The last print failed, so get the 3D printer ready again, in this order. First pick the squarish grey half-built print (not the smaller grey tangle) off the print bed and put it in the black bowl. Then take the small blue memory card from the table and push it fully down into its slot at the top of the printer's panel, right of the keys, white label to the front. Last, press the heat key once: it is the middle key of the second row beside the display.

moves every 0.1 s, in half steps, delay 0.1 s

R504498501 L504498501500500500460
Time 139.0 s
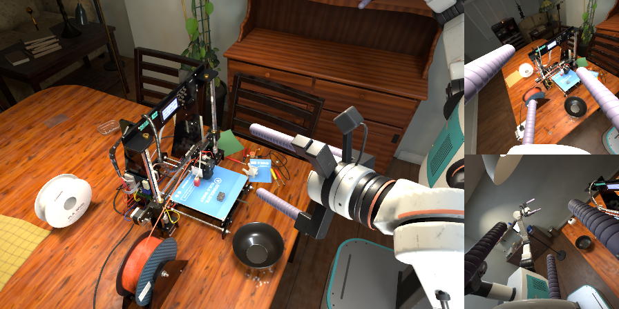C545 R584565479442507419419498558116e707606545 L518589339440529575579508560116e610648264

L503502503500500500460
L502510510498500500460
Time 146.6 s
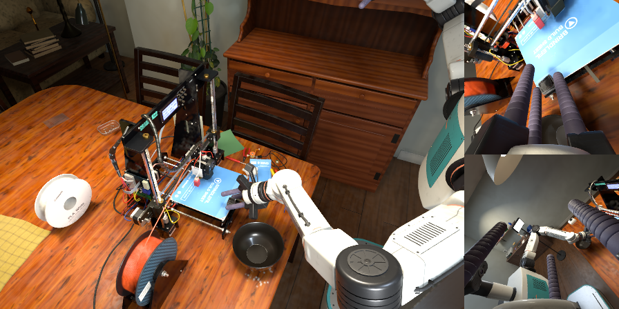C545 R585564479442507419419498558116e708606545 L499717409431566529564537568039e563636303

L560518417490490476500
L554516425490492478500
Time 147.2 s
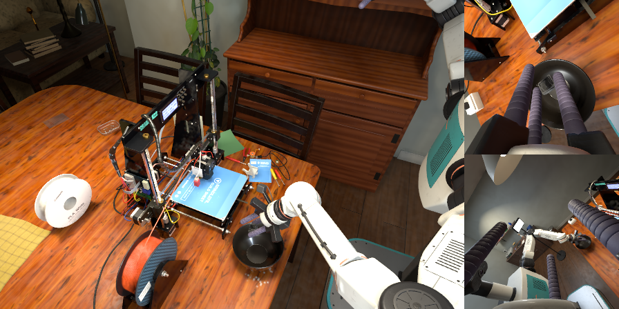C545 R585564479442507419419498558116e707606545 L515721386446582518566528570039e576635286

L512502483497498495500
hold
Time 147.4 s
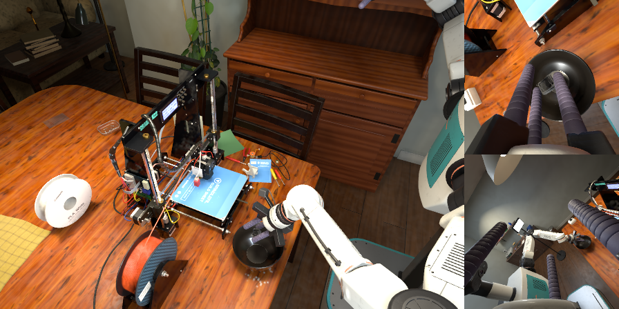C545 R585564479442507419419498558116e707606545 L518722383448584516566527570039e578636284

hold
L502498500
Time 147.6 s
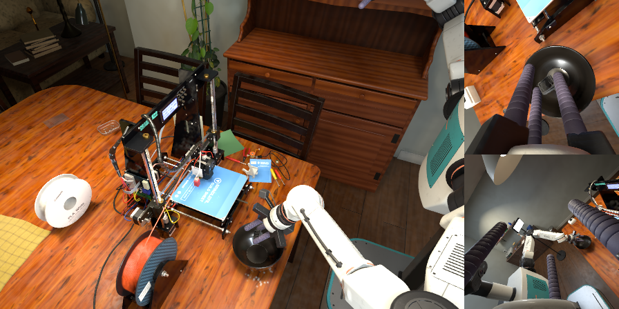C545 R585565479442507419419498558116e707606545 L518722382449585515566527570039e578636284

hold
L502500500
L501508498
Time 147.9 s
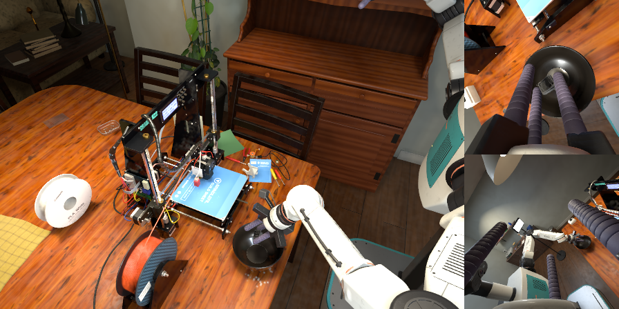C545 R585565479442507419419498558116e707606545 L518722382449585515566527570039e578636284

L501518498
L499538496
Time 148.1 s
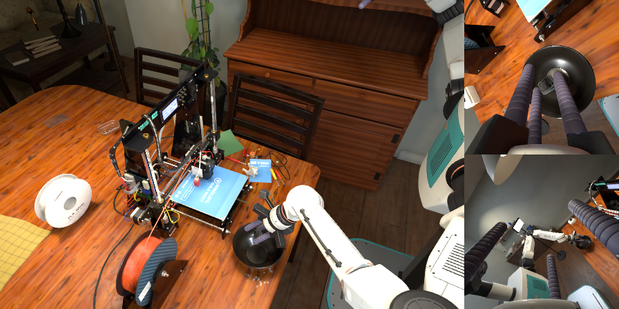C545 R585564479442507419419498558116e707606545 L518723382449585515566527570039e578636284

L499556496502498500500e486518512
L499564496
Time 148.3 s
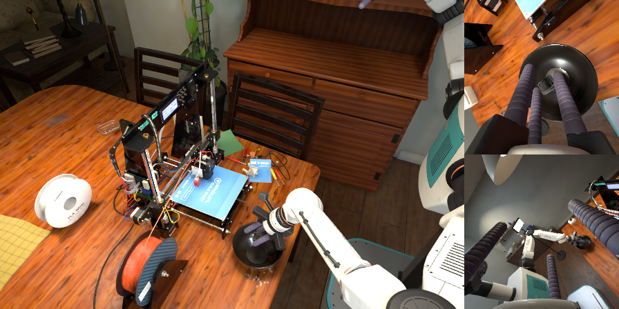C545 R585564479442507419419498558116e707606545 L518727382449585515566527570039e577636285

L501562498
L501554498
